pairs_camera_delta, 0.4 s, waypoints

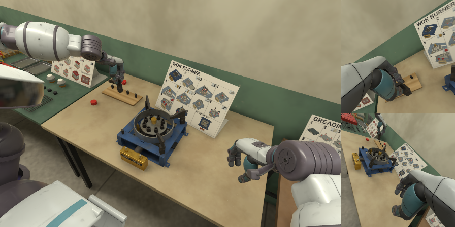R 221 184 602, -6 74 67, -13 -67 73, 36, tips 21 30 153, 34 86 154, 9 87 154. L -291 -185 1015, -7 72 69, -35 63 -69, 5, tips 21 -45 153, 34 -70 155, 9 -70 154. Base. Camera 768, 6 -73 -68

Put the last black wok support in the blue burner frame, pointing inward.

R: position x=+0 y=+0 z=+0 grip=+1 thumb thumb_x=+0 thumb_y=+0 thumb_z=+0 index index_x=+0 index_y=-1 index_z=+0 | L: position x=+10 y=+22 z=-25 rotation rx=-1.6 ry=+13.0 rz=+11.8 grip=-5 thumb thumb_x=+2 thumb_y=-17 thumb_z=-6 index index_x=-2 index_y=+10 index_z=-4 middle middle_x=-1 middle_y=+9 middle_z=-4 | base forward=+0 left=+0 turn_left=+0.0
